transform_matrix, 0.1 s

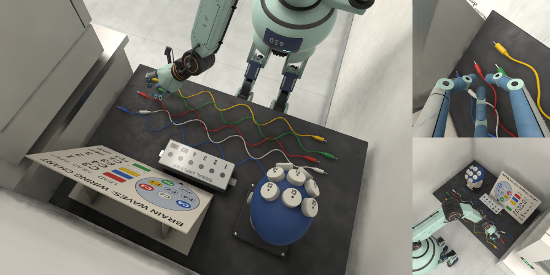R 457 -357 56, 13 -66 -74, -14 73 -67, 19, tips 0 -17 146, 15 8 146, -15 9 147. Base. Camera 897 37 839, -39 -17 -91, -39 92 -1
matrix: -0.983 -0.136 0.127 0.457 -0.186 0.729 -0.659 -0.357 -0.003 -0.671 -0.742 0.056; gripper: 0.019; thumb: 0.000 -0.017 0.146; index: 0.015 0.008 0.146; middle: -0.015 0.009 0.147
base: 0.000 0.000 0.000

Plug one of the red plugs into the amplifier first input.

matrix: -0.987 -0.119 0.111 0.466 -0.163 0.732 -0.661 -0.373 -0.003 -0.671 -0.742 0.045; thumb: 0.000 -0.018 0.146; index: 0.015 0.009 0.146
